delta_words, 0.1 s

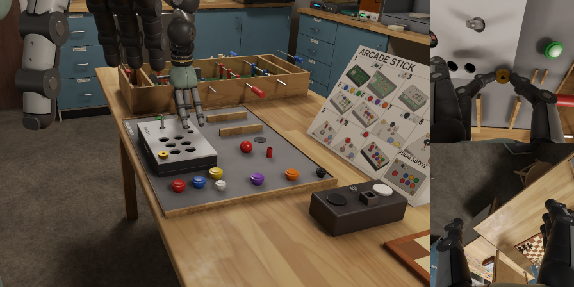R -92 90 311, 0 100 0, 23 0 97, 126, tips 0 -75 145, 23 74 147, 0 74 147, -23 74 147. L -86 431 1086, 0 100 0, -40 0 92, 18, tips 0 20 144, 23 -92 138, 0 -16 146, -23 -91 138. Base. Camera 507, 1 44 90, 100 -2 0

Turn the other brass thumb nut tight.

R right 0 tipaway 0 L left 1 near 1 cw 27 close 15t500486495i500503501m500520490r500507504 B500500500
